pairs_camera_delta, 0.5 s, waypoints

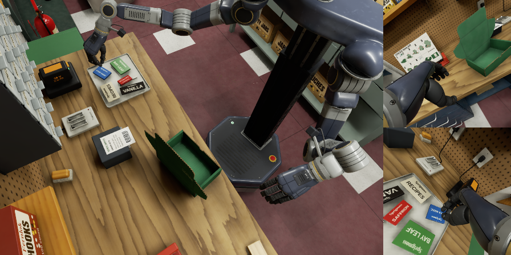R -405 -290 1197, -6 49 87, -68 61 -39, 0, tips 15 39 125, 24 53 126, 7 52 126, -10 40 66, -21 39 60. L 253 178 844, -28 39 88, 86 -30 41, 60, tips 15 -9 124, 21 -84 125, 4 -84 125, -13 -85 121, -28 -87 109. Base. Camera 1899, 5 -47 -88

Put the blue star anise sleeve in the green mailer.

R: position x=-4 y=+31 z=+42 rotation rx=+0.6 ry=-4.6 rz=-7.8 grip=+64 thumb thumb_x=+0 thumb_y=-32 thumb_z=+0 index index_x=-1 index_y=+34 index_z=+0 middle middle_x=+0 middle_y=+35 middle_z=+0 ring ring_x=+0 ring_y=+0 ring_z=+0 little little_x=+0 little_y=+0 little_z=+0 | L: position x=+0 y=+0 z=+0 rotation rx=+0.1 ry=+0.0 rz=+0.0 thumb thumb_x=+0 thumb_y=+0 thumb_z=+0 index index_x=+0 index_y=+1 index_z=+0 middle middle_x=+0 middle_y=+0 middle_z=+0 ring ring_x=+0 ring_y=+0 ring_z=+0 little little_x=+0 little_y=+1 little_z=+0 | base forward=+0 left=+0 turn_left=+0.0
